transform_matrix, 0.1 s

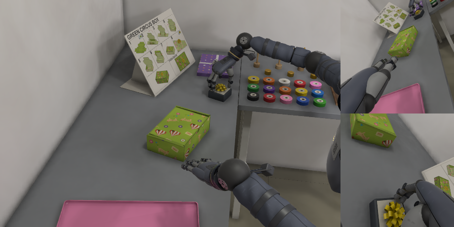R 576 -504 53, 0 0 -100, 79 61 0, 64, tips 15 7 125, 24 86 126, 6 86 125, -10 40 66, -22 39 60. L 449 299 166, 14 -10 -99, -56 81 -16, 28, tips 56 -104 74, 27 -144 97, 4 -151 106, -17 -145 98, -40 -123 85. Base. Camera 297 1145 962, 25 -81 -54, -95 -30 1
right matrix: -0.610 0.793 -0.002 0.576 0.793 0.610 -0.005 -0.504 -0.003 -0.004 -1.000 0.053; gripper: 0.064; thumb: 0.015 0.007 0.125; index: 0.024 0.086 0.126; middle: 0.006 0.086 0.125; ring: -0.010 0.040 0.066; little: -0.022 0.039 0.060
left matrix: -0.819 -0.556 0.137 0.449 -0.570 0.815 -0.102 0.299 -0.055 -0.162 -0.985 0.166; gripper: 0.028; thumb: 0.056 -0.104 0.074; index: 0.027 -0.144 0.097; middle: 0.004 -0.151 0.106; ring: -0.017 -0.145 0.098; little: -0.040 -0.123 0.085
base: 0.000 0.000 0.000

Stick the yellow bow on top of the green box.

right matrix: -0.609 0.793 0.000 0.576 0.793 0.609 -0.005 -0.504 -0.004 -0.004 -1.000 0.053; gripper: 0.060; thumb: 0.014 0.011 0.125; index: 0.024 0.083 0.126; middle: 0.006 0.082 0.125
left matrix: -0.819 -0.557 0.137 0.449 -0.571 0.815 -0.102 0.299 -0.055 -0.162 -0.985 0.166; gripper: 0.029; middle: 0.004 -0.154 0.101; ring: -0.017 -0.144 0.097; little: -0.039 -0.122 0.086
